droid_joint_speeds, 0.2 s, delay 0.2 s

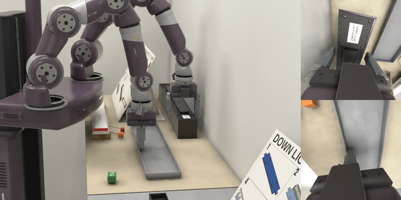R joints -30 23 32 112 0 13 -81, 326 -36 874, -1 0 -100, 94 35 -1, 0. L joints 5 26 25 102 0 28 -77, 427 219 913, -1 0 -100, -95 -31 1, 94. Torso joints 721. Base. Camera 684 -1525 1430, -21 94 -25, 98 22 1

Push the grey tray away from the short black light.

[0.01, 0.00, 0.00, 0.00, 0.00, 0.00, -0.01, 1.00, 0.00, 0.00, 0.00, 0.00, 0.00, 0.00, 0.00, 0.00, 0.000, 0.000, 0.000, 0.00]
